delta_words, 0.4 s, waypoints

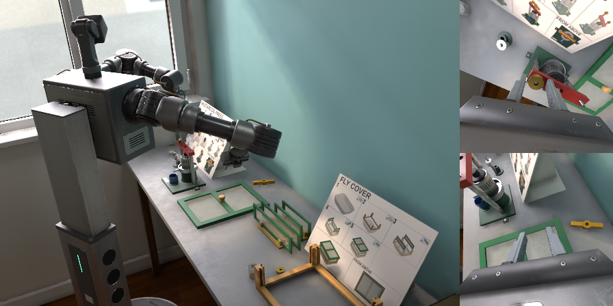R -59 856 1769, -22 74 63, 95 0 33, 40. L -294 802 1986, 0 100 0, 66 0 -75, 41. Base. Camera 1002, -3 41 91, 100 7 0

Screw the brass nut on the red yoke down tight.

R up 1 ccw 1 L up 1 ccw 50 B500500500
